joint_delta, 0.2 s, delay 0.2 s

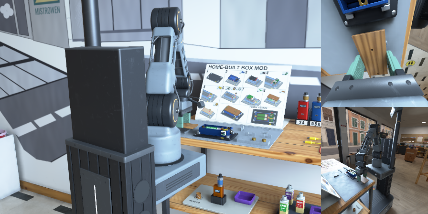R joints -25 18 123 0 38 -75, 397 159 890, 0 0 -100, -99 -17 0, 57. Torso joints 468. Base. Camera -756 -711 1281, 74 64 -21, 65 -76 -3

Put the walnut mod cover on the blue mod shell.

R608436516500549392494 B500500500
